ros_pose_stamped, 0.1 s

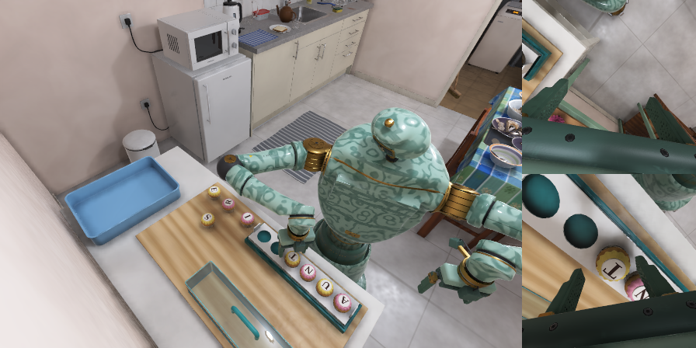R 386 -192 910, 1 0 -100, -59 80 0, 72. L 382 243 1023, 0 0 -100, -21 98 0, 110. Base. Camera 860 -144 1770, -64 -25 -72, -41 91 5
right_pose: {position: {x: 0.3863, y: -0.1925, z: 0.9099}, orientation: {x: -0.312, y: 0.950, z: 0.000, w: 0.007}}
right_gripper: {position: 0.0724}
left_pose: {position: {x: 0.3817, y: 0.2434, z: 1.0228}, orientation: {x: 0.103, y: -0.995, z: 0.000, w: 0.000}}
left_gripper: {position: 0.1100}
base: {forward: 0.0000, left: 0.0000, turn_left: 0.000}

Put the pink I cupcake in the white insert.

right_pose: {position: {x: 0.3666, y: -0.2388, z: 0.9247}, orientation: {x: -0.323, y: 0.946, z: -0.001, w: 0.005}}
right_gripper: {position: 0.0754}
left_pose: {position: {x: 0.3813, y: 0.2427, z: 1.0231}, orientation: {x: 0.103, y: -0.995, z: -0.001, w: 0.000}}
base: {forward: 0.0000, left: 0.0002, turn_left: 0.000}
